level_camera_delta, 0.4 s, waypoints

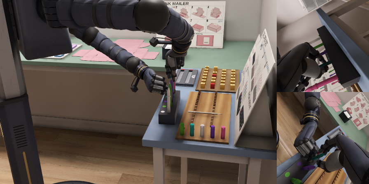R 111 484 1267, 0 100 -1, -16 1 99, 20, tips 15 29 124, 24 64 125, 6 64 126, -10 41 66, -21 39 60. L 109 549 1273, 93 26 -27, 28 -1 96, 0, tips 16 -37 124, 17 -56 125, 6 -45 63, -10 -43 56, -22 -42 51. Base. Camera 615, -2 39 92, 100 5 0

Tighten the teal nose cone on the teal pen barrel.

R500500501500414500501t500500500i500500500m500501500r500500500l500500500 L500500500t505480493i503520491m500500500r500500500l500500500
